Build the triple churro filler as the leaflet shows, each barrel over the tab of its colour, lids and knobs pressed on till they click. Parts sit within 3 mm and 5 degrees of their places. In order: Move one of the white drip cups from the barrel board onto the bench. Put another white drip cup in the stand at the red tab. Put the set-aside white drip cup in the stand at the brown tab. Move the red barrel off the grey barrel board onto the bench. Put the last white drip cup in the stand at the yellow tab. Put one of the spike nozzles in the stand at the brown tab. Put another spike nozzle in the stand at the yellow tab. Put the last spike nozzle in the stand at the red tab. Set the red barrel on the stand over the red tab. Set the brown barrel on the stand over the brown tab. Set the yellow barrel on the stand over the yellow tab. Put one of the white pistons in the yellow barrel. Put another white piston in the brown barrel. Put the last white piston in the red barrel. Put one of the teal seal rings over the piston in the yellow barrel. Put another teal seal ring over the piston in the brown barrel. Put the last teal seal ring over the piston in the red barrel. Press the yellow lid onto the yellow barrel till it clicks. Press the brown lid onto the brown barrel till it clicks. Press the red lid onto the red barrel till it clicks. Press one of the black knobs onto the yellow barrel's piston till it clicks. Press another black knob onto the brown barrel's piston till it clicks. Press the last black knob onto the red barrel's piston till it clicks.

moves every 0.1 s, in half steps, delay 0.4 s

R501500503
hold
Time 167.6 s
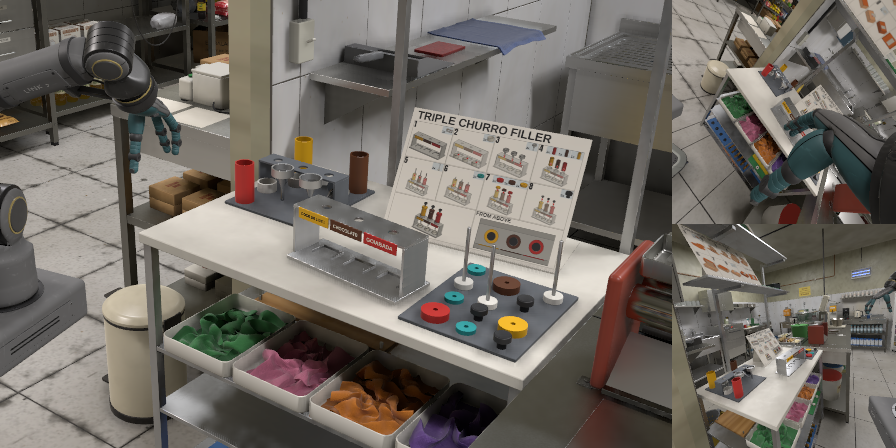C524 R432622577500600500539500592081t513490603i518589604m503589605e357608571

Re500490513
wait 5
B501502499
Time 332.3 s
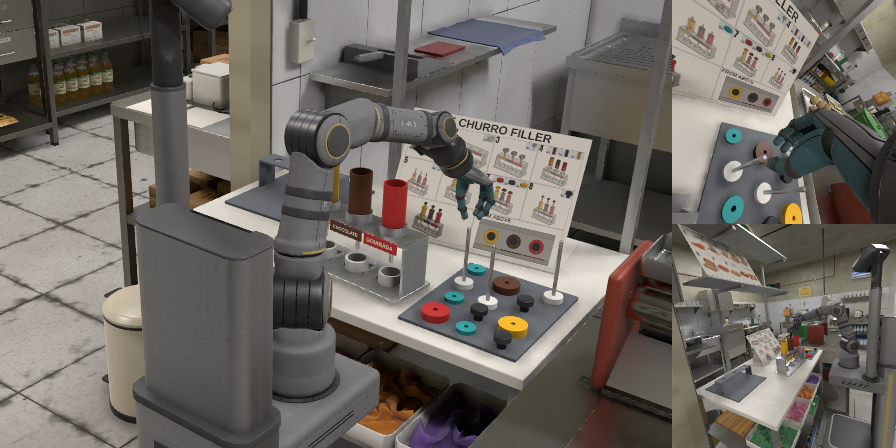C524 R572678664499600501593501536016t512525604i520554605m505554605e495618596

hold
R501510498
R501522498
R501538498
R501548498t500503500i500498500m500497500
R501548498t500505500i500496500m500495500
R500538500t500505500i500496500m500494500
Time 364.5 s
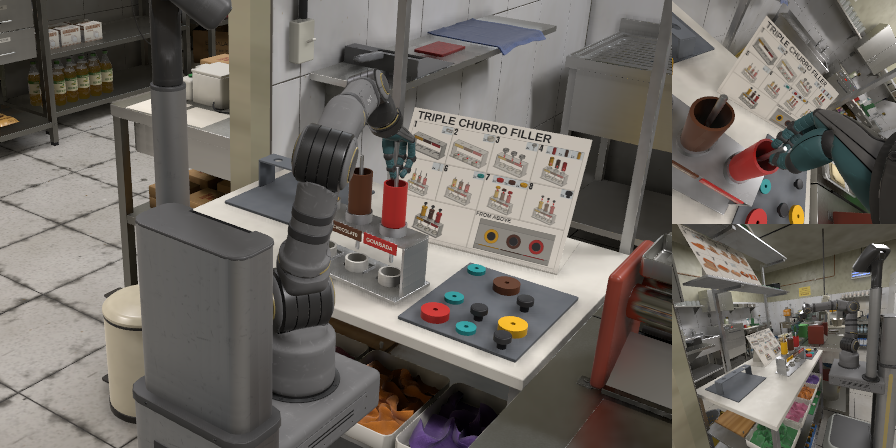C524 R533658665500600500573500568007t513530605i520549606m506550605e498616569

R555456518t500485500i500515500m500515500
R583496530499496502500t500486500i500514500m500513500
R605542538499494502500
R619568542500494500500
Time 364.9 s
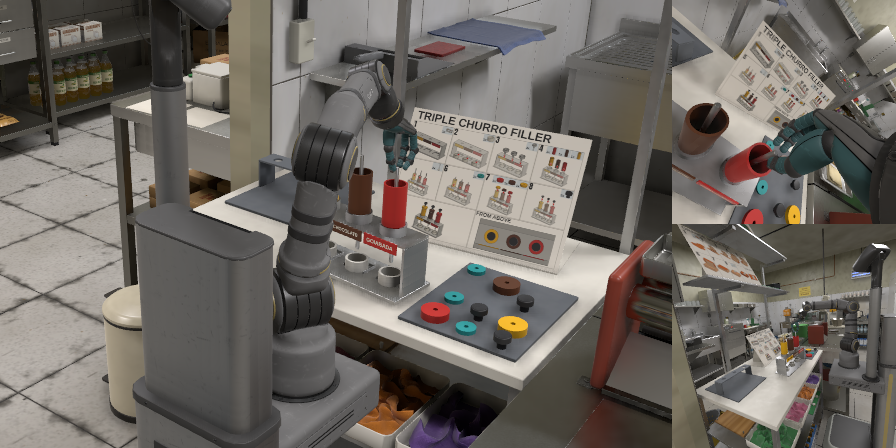C524 R534654665500600500573500568015t512526605i520553606m506553606e498616569

R621586541503494499500
R622596539503496497500
R618608538503496497500
R613618534
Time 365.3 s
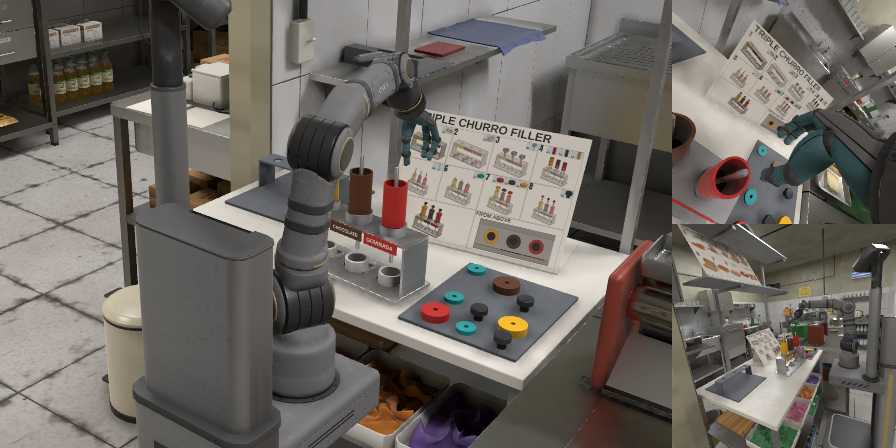C524 R545652669498600499571502570047t512510605i520570606m506569605e496615577

R604630531503496499500
R592638527
R579646524503496499500
R563650518500496500500
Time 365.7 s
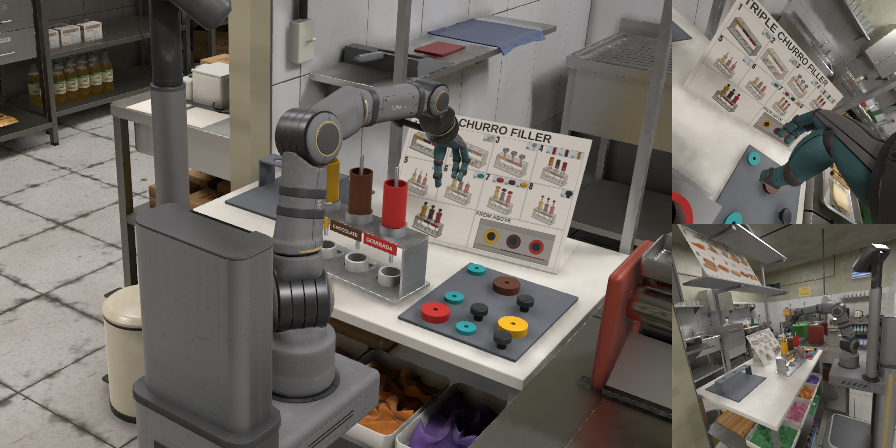C524 R562666676499600499569501572049t512509605i520570606m506570605e492618597

R547648512
R531638507500498500500
R518612504502498501500
R508580501
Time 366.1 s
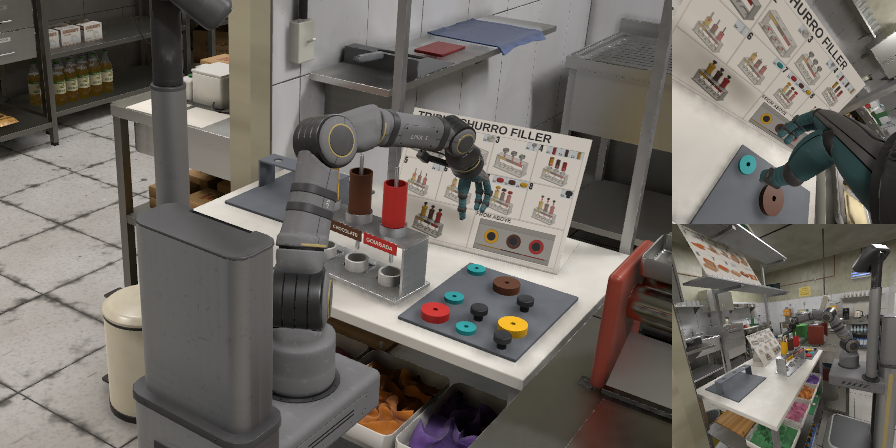C524 R576686681500600500568500574049t512509605i520570606m506570605e498625611

R504546499
hold
R501510498
hold
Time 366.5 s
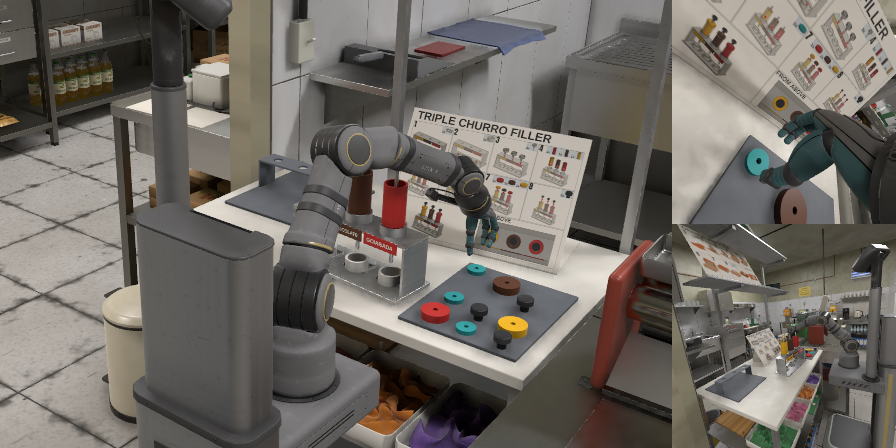C524 R581706682499600500567501575049t512509605i520570606m506570605e505631618

hold
hold
hold
R500514500
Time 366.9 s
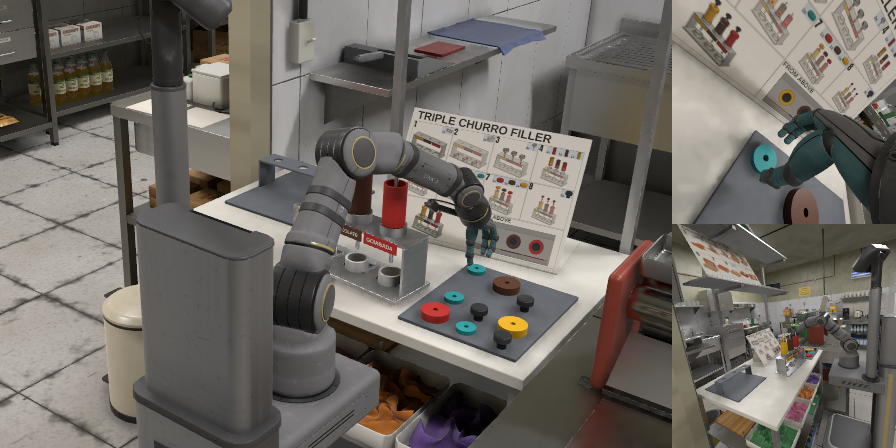C524 R581710682499600500566500575049t512509605i520570606m506570605e507632618

R501528498
R501538498
R501538498
R501528498
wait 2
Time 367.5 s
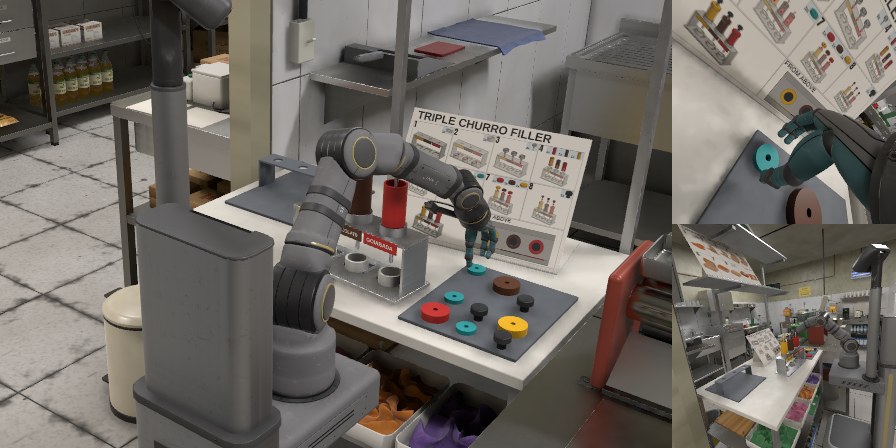C524 R581712682499600500566500575049t512509605i520570606m506570605e508633619

Rt500502500i500498500m500497500
Rt500508500i500492500m500491500
Rt500511500i500488500m500488500
Rt500511500i500488500m500488500
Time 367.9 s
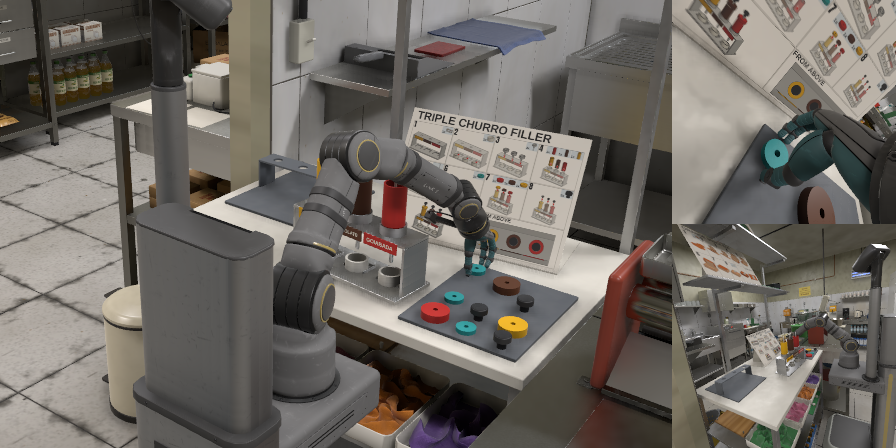C524 R581716682499600500566500575049t512509605i520570606m506570605e509634619

Rt500504499i499498499m499498499
Rt501507498i499498499m499499499
hold
Rt501508498i499495499m500496499
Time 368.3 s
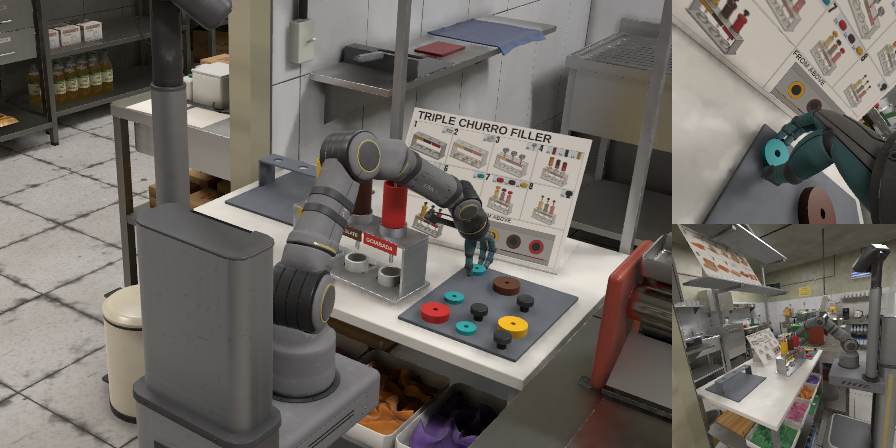C524 R581716682500600500566500575036t512515605i521563606m506564605e509634619

Rt501507499
hold
hold
hold
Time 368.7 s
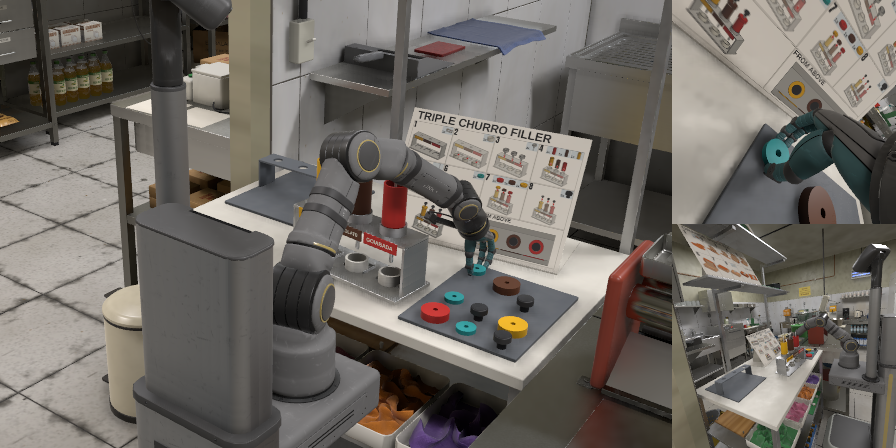C524 R581717682499600500566500575033t512517604i520562605m505562605e509634619

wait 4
R500484500
R498460499500498500500
R493420502500496500500t500506500i500496500m500497500e471478487
R484386503500494500500t499505500i500497500m500498500e461468480
R468364506500492500500e451462472
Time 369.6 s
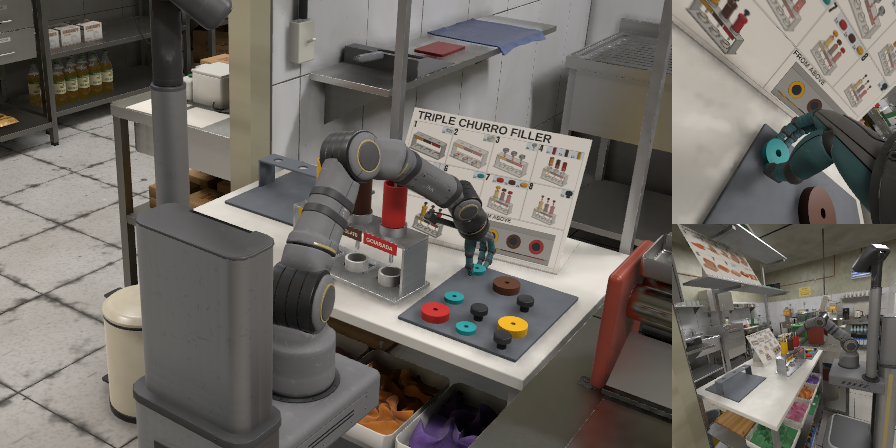C524 R581717682499600500566500575032t513517604i520562605m505562605e509634619

R452354508500492500500
R435356511500490500500
R419364511500490500500t501507498i499496499m500497499
R405374515500490500500t501509498i499495499m500496499
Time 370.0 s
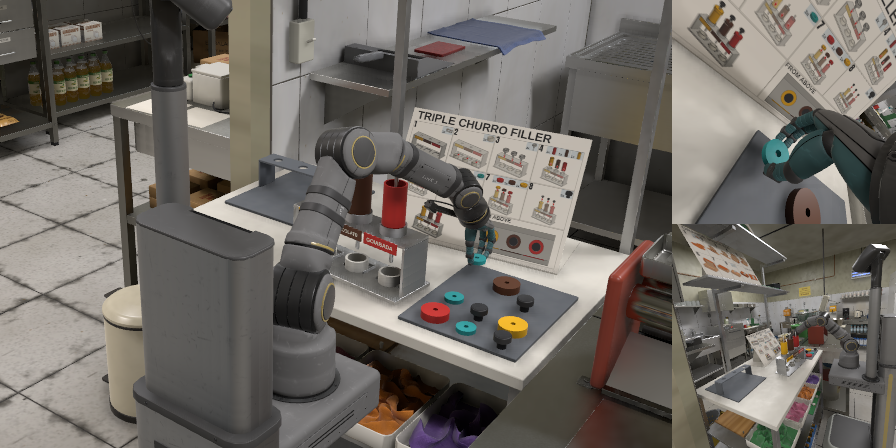C524 R580708682499600500565500576033t512516605i520562606m505561605e506631618

R394382517499490502500
R383392520499490502500
R376400521497490501500t501508499
R369408521500488500500
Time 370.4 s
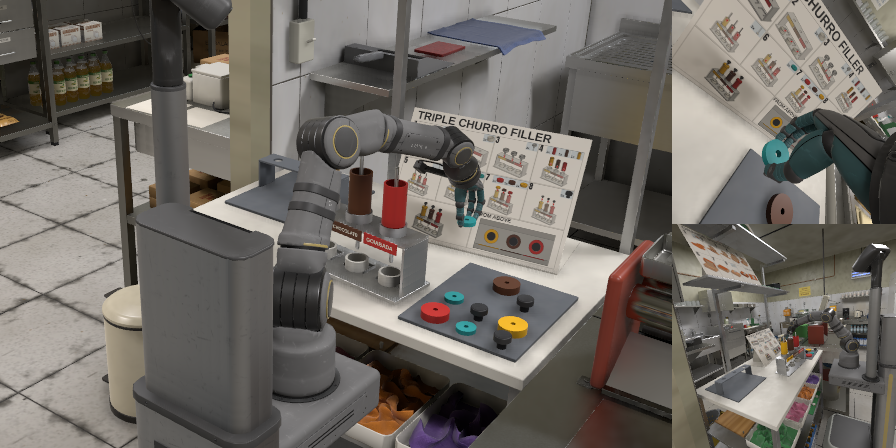C524 R571686684500600501561500579032t512517605i520561605m505562605e499625611

R365416522500488500500
R362420523500488500500
R360424522499490502500
R360424524499490502500
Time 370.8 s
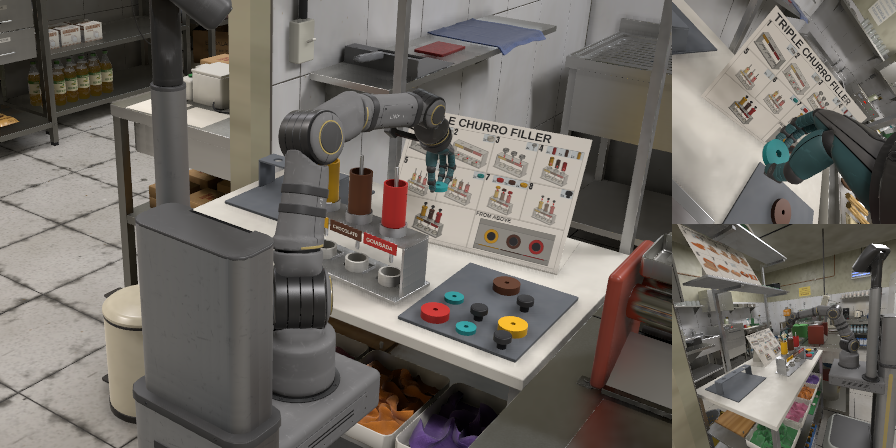C524 R554669686500600500557500582032t512517604i520561605m505561605e492620603

R360426522499490502500
R362428523500488500500
R369438521500488500500
R387464519500490500500
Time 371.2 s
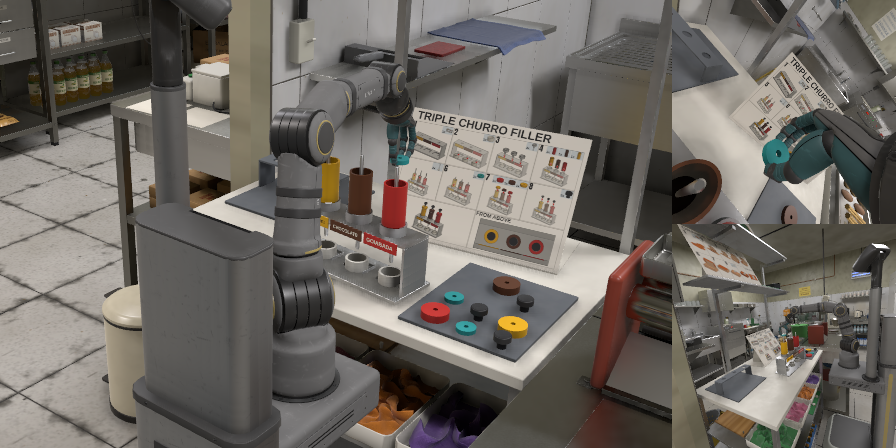C524 R533657690500600501552499585032t512517604i520561605m505561605e489617595

R412494515499490502500
R442518509
R466528505t500506499i500496499m500497499
R485528501
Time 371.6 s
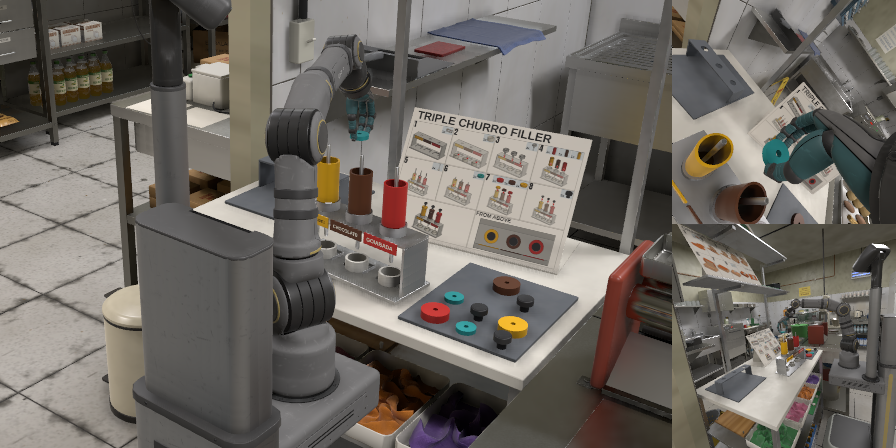C524 R512646693500600501547500588032t512517605i520561605m505561605e486617594

R496520501500498500500
R500514500i499497500
R502506501
hold
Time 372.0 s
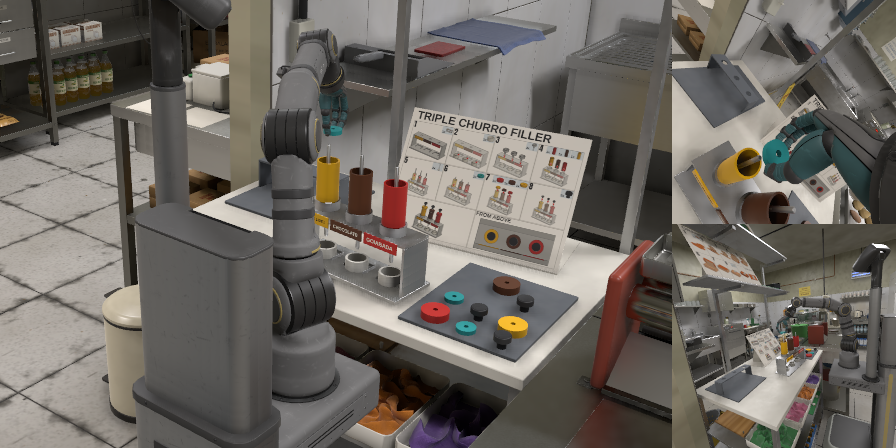C524 R501646695499600500544500590032t512517604i520561605m505561605e485617594

hold
hold
hold
hold
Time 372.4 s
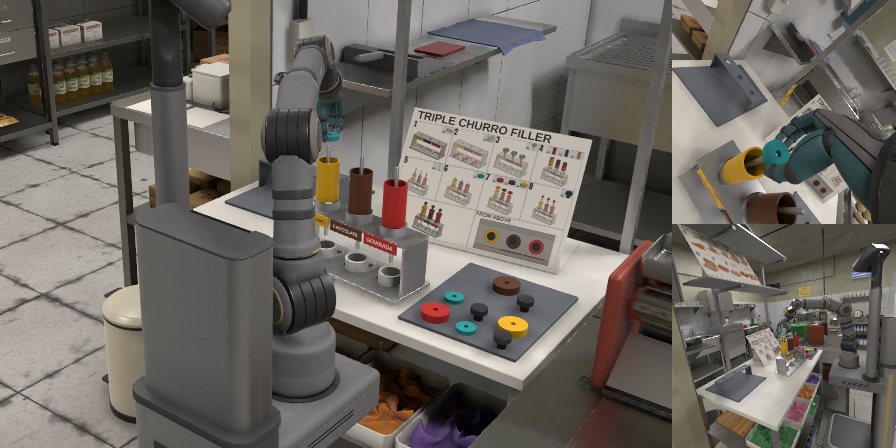C524 R500649695500600500543500590032t512517604i520561605m505561605e485617593

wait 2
R500508500
R500518500
R500526500
R500530500
R500538500
R500544500
R502544501
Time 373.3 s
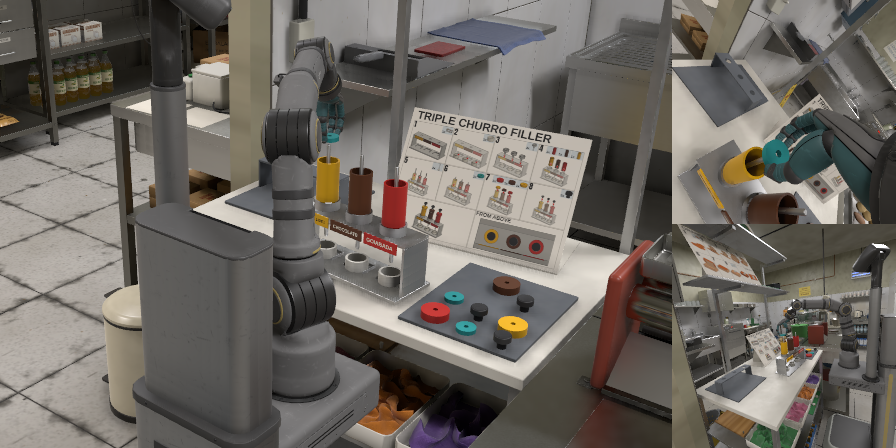C524 R500650695500600500543500590032t512517604i520561606m505561605e485617593

R503536499
R503522499
hold
hold
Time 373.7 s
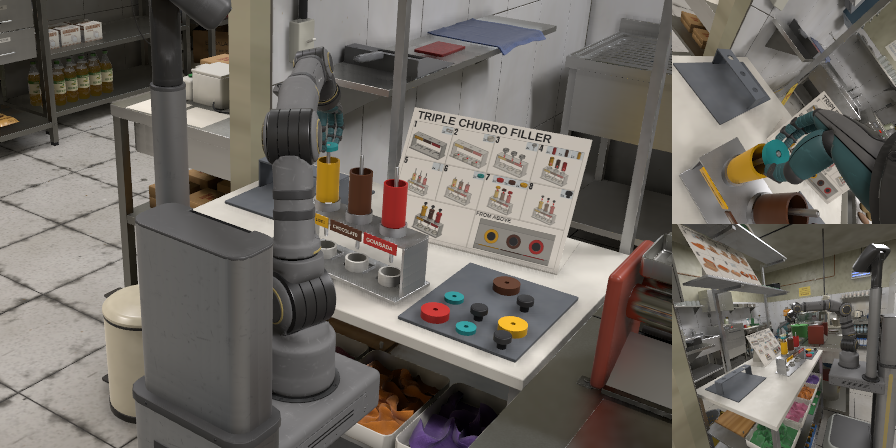C524 R499655695500600500543500590032t512517604i520561606m505561605e485617592

R502502501
hold
hold
Rt501505500m500498500
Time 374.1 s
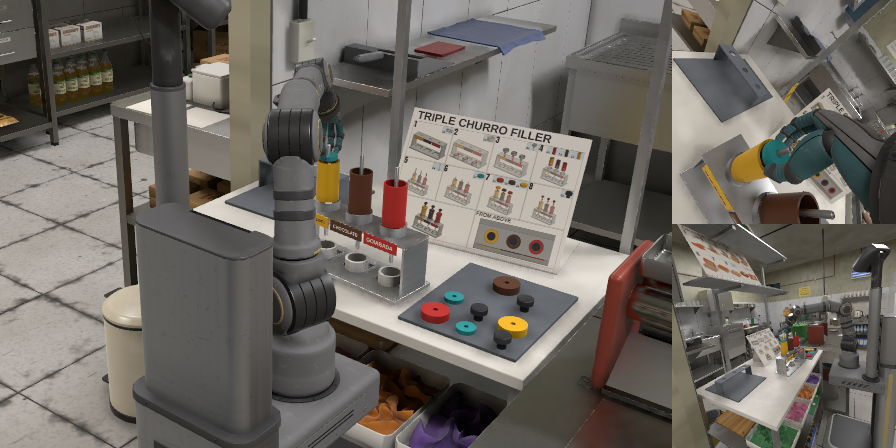C524 R499660695500600500543500590032t512517604i520561606m505561605e485616592

Rt500502500i500499500m500499500
R503500499t500499500i500501500m500501500
Rt500499500i500502500m500501500
Rt500498500i500502500m500502500
Rt500498500i500503500m500503500
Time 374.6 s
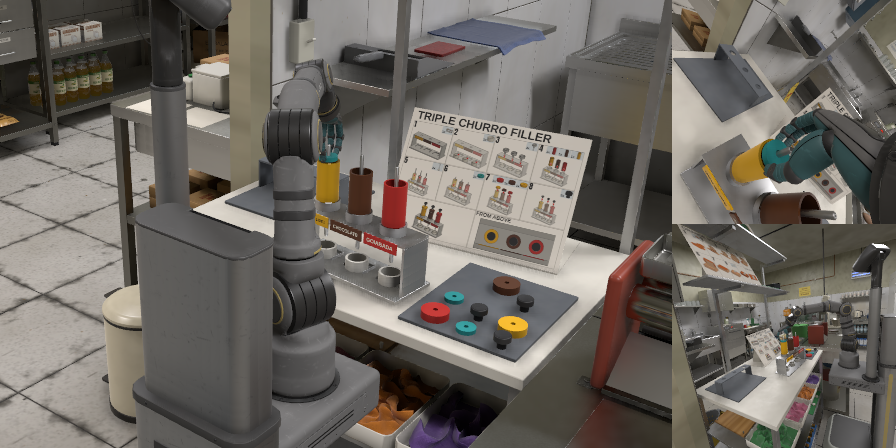C524 R499660695500600500543500590032t512516605i520561606m505561605e485616592

Rt500495500i500506500m500506500
Rt501494500i500507500m500506500
hold
hold
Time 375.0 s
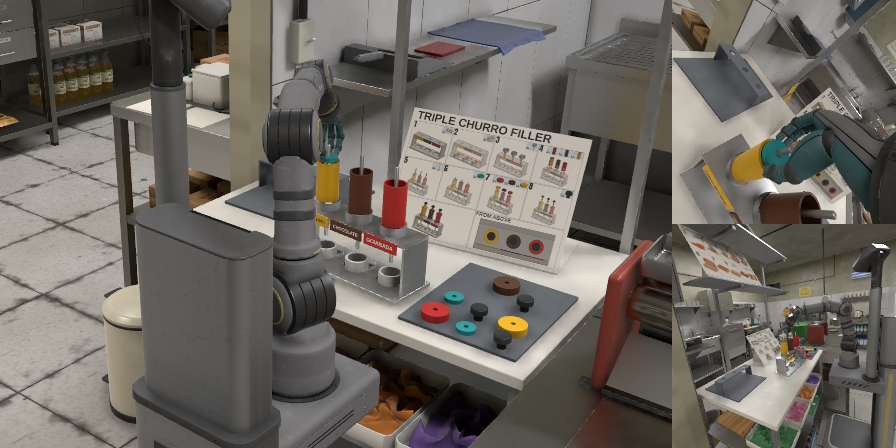C524 R499660695500600500543500590036t512515605i520563606m505563605e485616592

Rm500501500
hold
hold
hold
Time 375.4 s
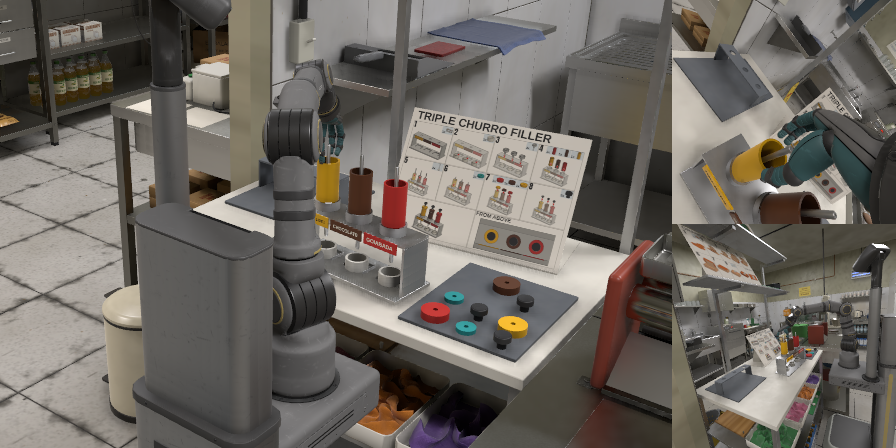C524 R499660695500600500543500590048t512509605i520570606m505569605e485616592

R502498501
R502484501
R503464499
R503428499
R508398494e489504513
R525380483
R546384467
R576414447
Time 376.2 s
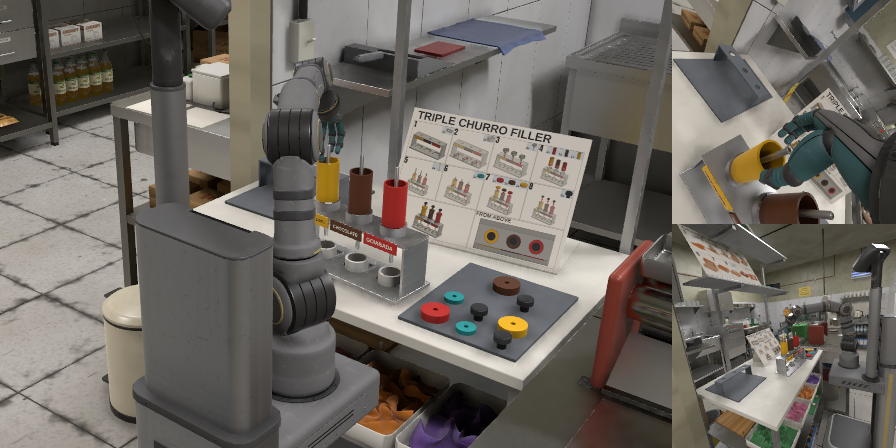C524 R499659695500600500543500590049t513508605i520570606m505570605e485616592

R602452430
R616492418500502500500
R621518416
R621538416
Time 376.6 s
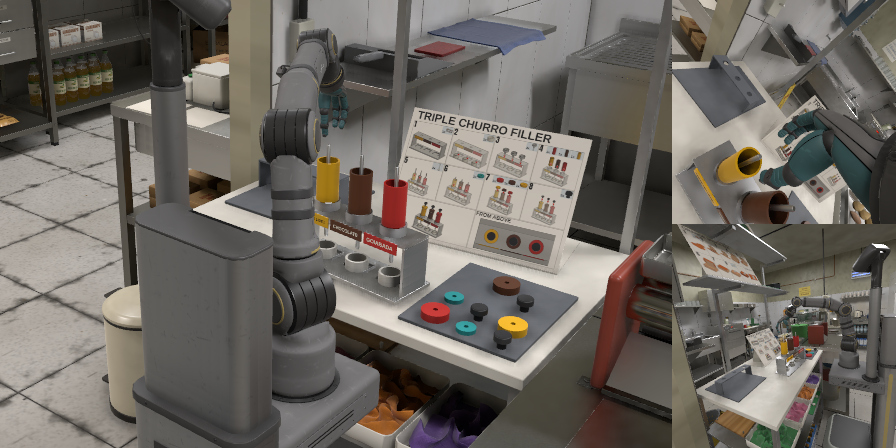C524 R502643694500600500543500590049t513508605i520570606m505570605e485617593

R619550417
R616560418
R614568420e543510433
R609578422e539512439
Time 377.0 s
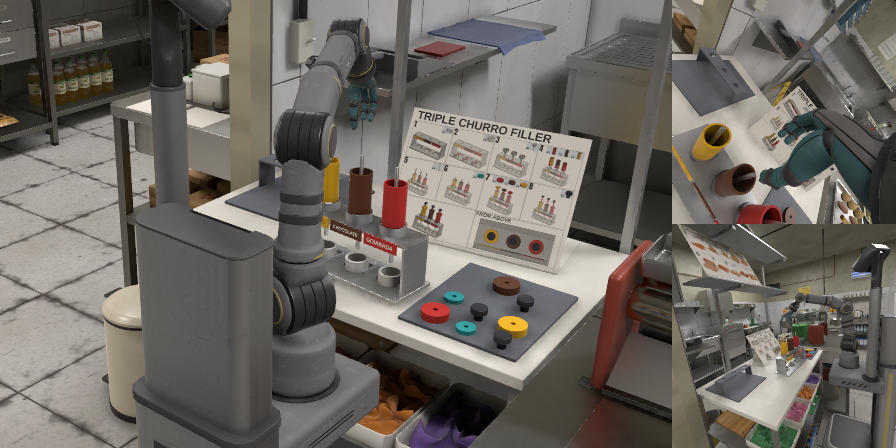C524 R517638683499600500543500590049t513508605i520570606m505570605e492615585

R605588427e536512447
R596600433498502499500e529512455
R588608438
R579618445
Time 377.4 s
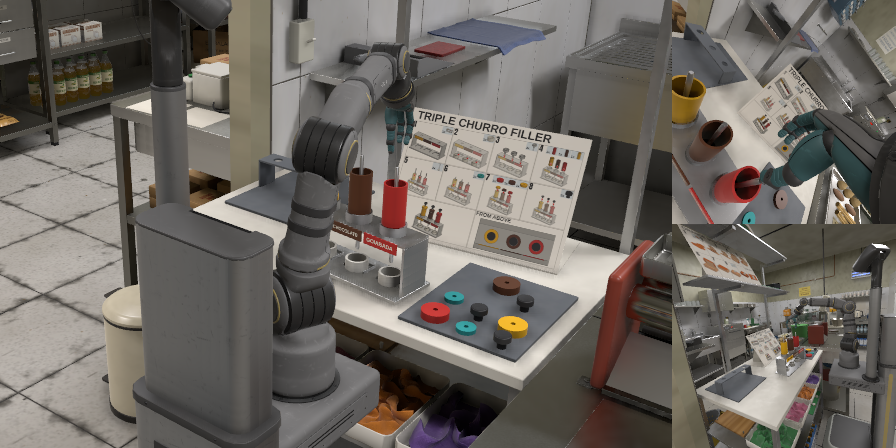C524 R535646671500600501543500590049t513508605i520570606m505570605e499616574

R571626449
R562634458
R551638463
R540644472e540512506
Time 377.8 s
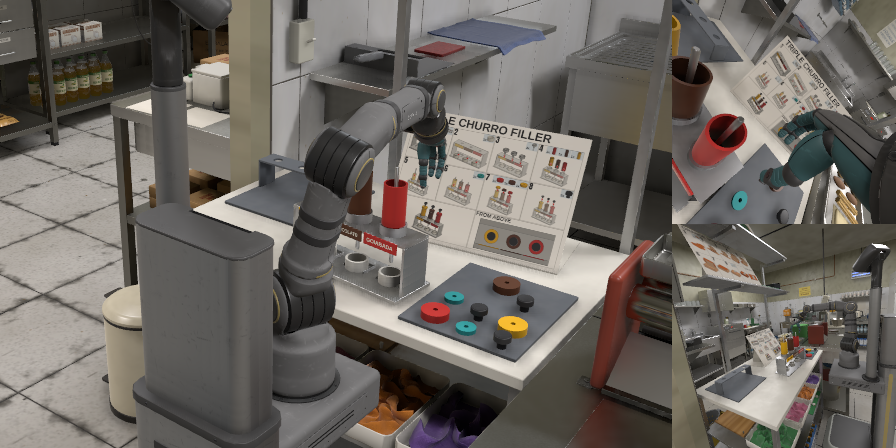C524 R549658661500600500544500590049t513508605i520570606m505570605e504618567

R532646477
R522640485
R514626490500502500500
R506598494
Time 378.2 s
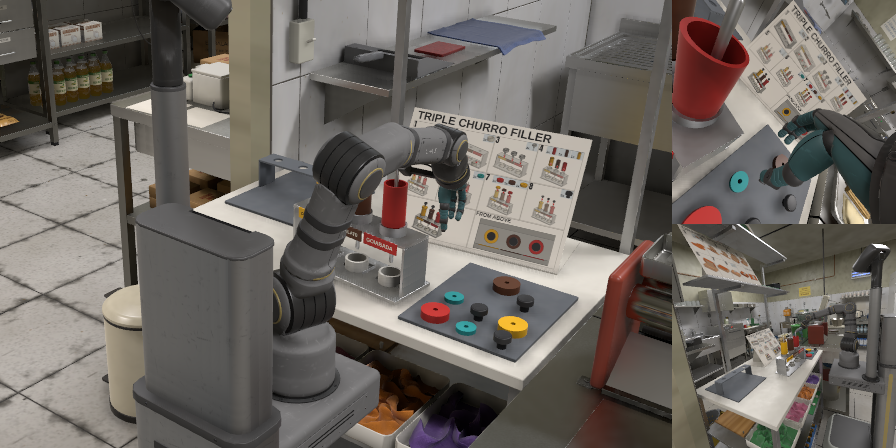C524 R560680653499600500544500590049t513508605i520570606m505570605e508619565

R503570497
R501542498
hold
hold
